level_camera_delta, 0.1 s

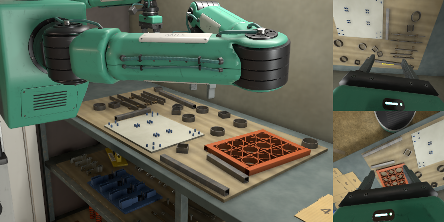R 103 304 1062, 0 100 0, -45 0 89, 83. L -64 267 1590, 0 100 0, -55 0 84, 79. Base. Camera 1422, 0 33 94, 100 -1 0

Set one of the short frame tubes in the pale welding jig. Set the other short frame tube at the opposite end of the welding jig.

R508515499500517500460 L483543482500496500460 B500500500
